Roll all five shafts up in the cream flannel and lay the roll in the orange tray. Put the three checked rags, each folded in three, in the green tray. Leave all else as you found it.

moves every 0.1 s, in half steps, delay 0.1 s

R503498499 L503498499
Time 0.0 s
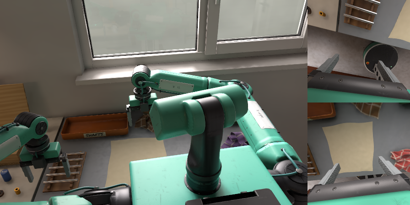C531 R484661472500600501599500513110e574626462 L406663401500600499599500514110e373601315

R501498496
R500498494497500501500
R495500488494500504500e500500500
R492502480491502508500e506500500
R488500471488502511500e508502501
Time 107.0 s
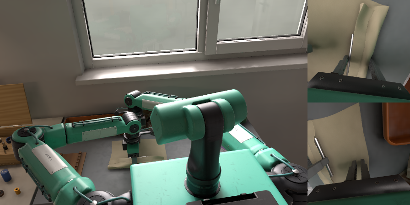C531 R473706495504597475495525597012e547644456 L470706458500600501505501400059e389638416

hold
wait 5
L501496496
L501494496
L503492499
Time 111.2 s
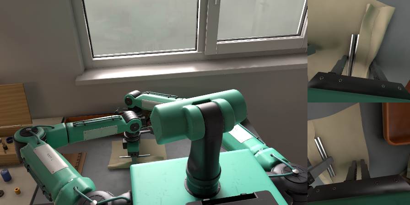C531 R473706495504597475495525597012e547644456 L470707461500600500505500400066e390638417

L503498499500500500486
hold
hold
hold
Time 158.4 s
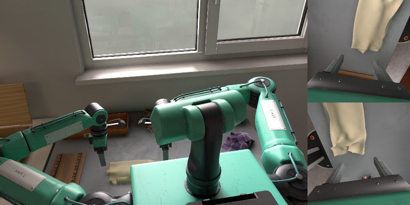C531 R504689453500600500496500600084e596623461 L440688449500600501508500400084e370631388

R501498498500498500500
hold
hold
hold
L516498501500500500503
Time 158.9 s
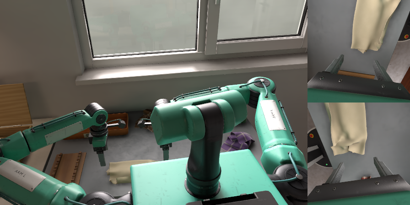C531 R504688453500600500494500600084e596623461 L440688449500600500506500400084e370631388

L533498502500500500504
L551500506
L561504507e530490551
L563506506
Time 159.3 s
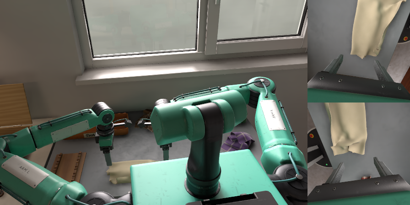C531 R504688453500600500495500600084e596623461 L448689450500600500506500400088e373631394

L561508505
L558510504
L551512504500500500503
L549518503
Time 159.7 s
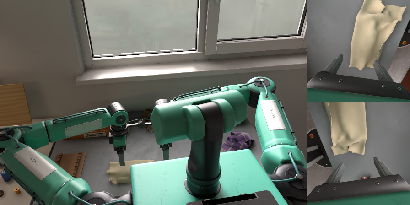C531 R504688453500600500495500600084e596623461 L460691452500600500506500400089e380630404

L547524503
L540534500e529512534
L532542500e519512525
L517538499
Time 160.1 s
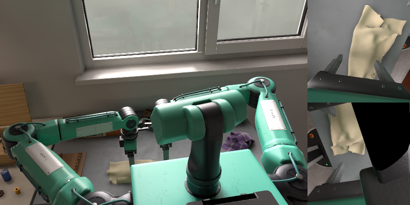C531 R504689453500600500495500600084e596623461 L469698452500600500506500400091e386631412

L504532499
L501526498
L501524498
L503516499
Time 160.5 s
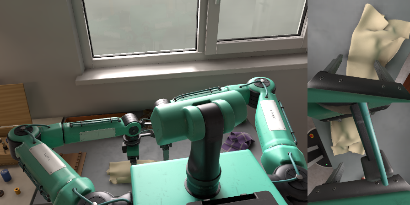C531 R504688453500600500495500600084e596623461 L471705452500600500506500400091e387635415

L503510499
hold
hold
hold
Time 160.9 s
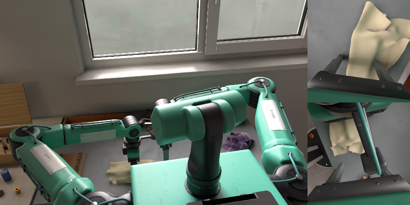C531 R504688453500600500495500600084e596623461 L471707452500600500506500400091e388636415

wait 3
L501498498500500500487
L501498498499500502476
hold
hold
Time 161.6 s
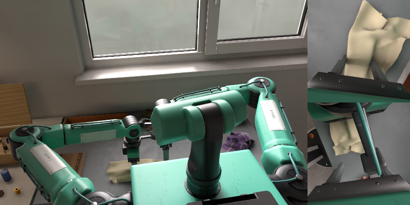C531 R504688453500600500495500600084e596623461 L471707452500600500506500400067e388636415

L500498500500500500490
L500498500500502500487
hold
hold
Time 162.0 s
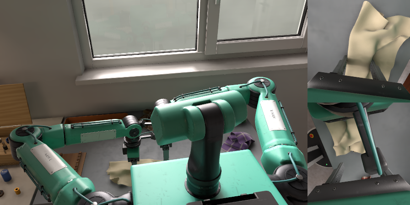C531 R504688453500600500495500600084e596623461 L471707452500600499505499400061e388636415

L501498498500498500490
hold
hold
hold
hold
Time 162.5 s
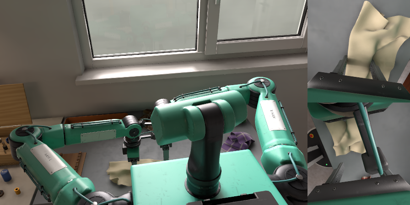C531 R504688453500600500495500600084e596623461 L471707452500600499506499400061e388636415

hold
L503498499506500500500
L503496497510500501500
L501494496512500502500
L501494496512500502500
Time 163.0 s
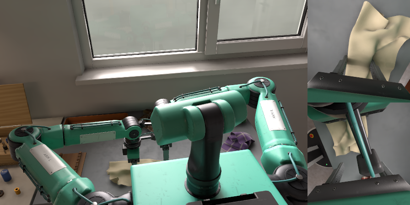C531 R504688453500600500495500600084e596623461 L471707452499600504506504400061e387636415

L501494496512502502500
L502496494512500502500
L502498494508500502500
L502500494506500502493
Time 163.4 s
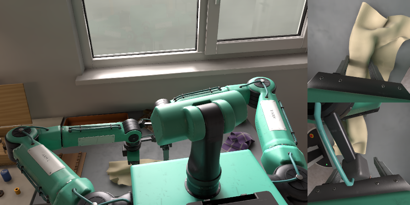C531 R504688453500600500495500600084e596623461 L471706451498599513505513401051e386635413

L502498494
hold
L501502496
hold
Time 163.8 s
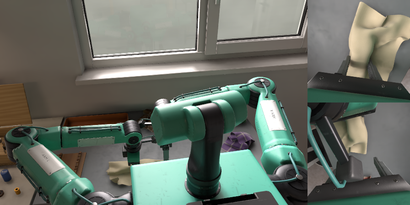C531 R504688453500600500495500600084e596623461 L471705451498599516505516401047e386635413

hold
L501500498500500500496
L501500498500500500509
hold
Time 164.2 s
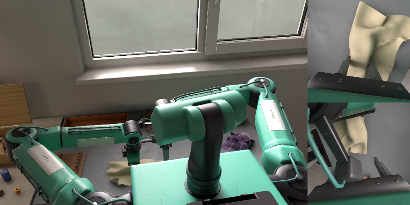C531 R504688453500600500495500600084e596623461 L471705451498599516505516401046e386635413

L501502498
hold
hold
L501498498500500500500
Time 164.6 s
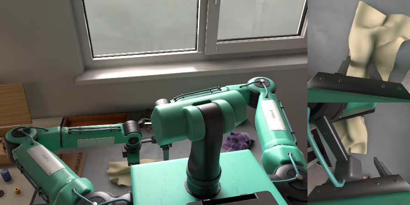C531 R504688453500600500495500600084e596623461 L471706451498599516505516401048e386635413

hold
hold
hold
hold
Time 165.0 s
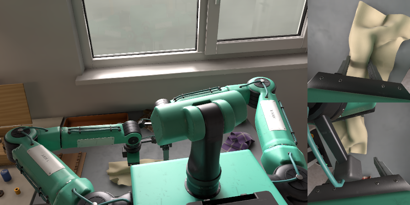C531 R504688453500600500495500600084e596623461 L471705451498599516505516401047e386635413

L503502499496500501505
L503504499490500499500
L501504498486500498500
L500502500484500497500
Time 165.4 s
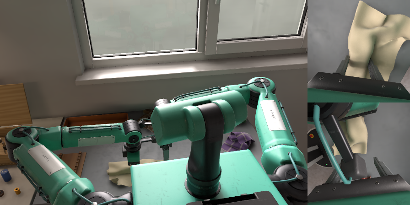C531 R504688453500600500495500600084e596623461 L471706451499599511506511401053e386636413

L501504498482500498500
L503504499482500498490
L503502497
L501500496498500499490
